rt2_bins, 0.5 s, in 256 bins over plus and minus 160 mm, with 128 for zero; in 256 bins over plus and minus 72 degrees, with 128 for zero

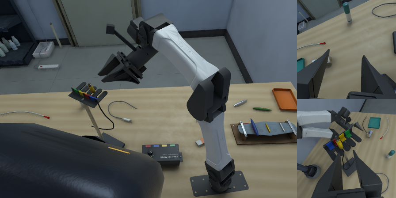R 310 48 358, -32 81 -48, 93 38 1, 30. L 282 327 118, 82 -21 -53, -47 -78 -42, 75. Camera -151 -69 759, 65 -2 -76, -11 -99 -6

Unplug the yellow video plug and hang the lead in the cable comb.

0 147 109 131 131 128 121 153 128 128 128 128 128 128 0
